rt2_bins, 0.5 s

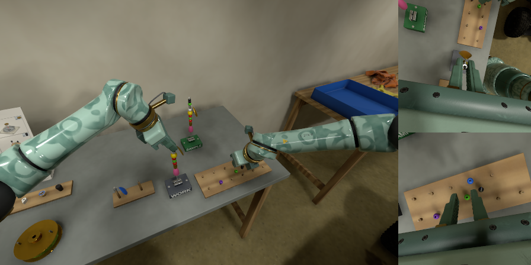R 518 -270 918, 45 6 -89, 10 -99 -1, 24. L 510 -23 1076, 8 -44 -90, -98 -17 0, 9. Base. Camera 123 -19 1463, 73 -17 -66, -22 -97 0

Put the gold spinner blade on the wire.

0 128 128 128 128 128 128 200 127 128 125 128 128 128 195 128 128 128
